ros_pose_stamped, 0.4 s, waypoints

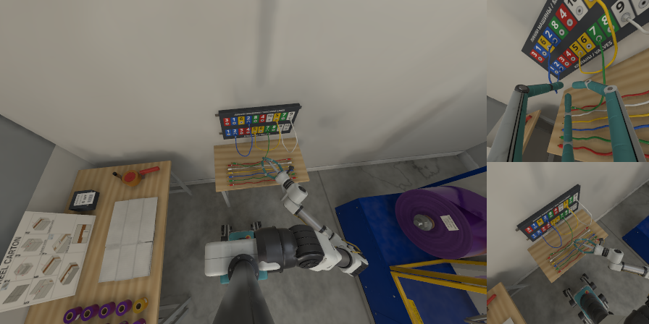R 507 -183 206, 85 48 -20, -6 -30 -95, 21, tips 0 -17 200, 15 8 199, -14 9 199. Base. Camera 40 -14 1136, 45 -4 -89, -9 -100 0
pose: {position: {x: 0.5074, y: -0.1832, z: 0.2064}, orientation: {x: -0.711, y: 0.309, z: -0.381, w: 0.504}}
gripper: {position: 0.0215}
thumb: {thumb_x: 0.0000, thumb_y: -0.0175, thumb_z: 0.1995}
index: {index_x: 0.0149, index_y: 0.0084, index_z: 0.1991}
middle: {middle_x: -0.0143, middle_y: 0.0087, middle_z: 0.1994}
base: {forward: 0.0000, left: 0.0000, turn_left: 0.000}

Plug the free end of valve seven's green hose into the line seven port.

pose: {position: {x: 0.5239, y: -0.1059, z: 0.1454}, orientation: {x: -0.819, y: 0.192, z: -0.166, w: 0.515}}
gripper: {position: 0.0217}
thumb: {thumb_x: 0.0000, thumb_y: -0.0176, thumb_z: 0.1991}
index: {index_x: 0.0147, index_y: 0.0087, index_z: 0.1996}
middle: {middle_x: -0.0145, middle_y: 0.0087, middle_z: 0.1997}
base: {forward: 0.0001, left: -0.0001, turn_left: 0.000}
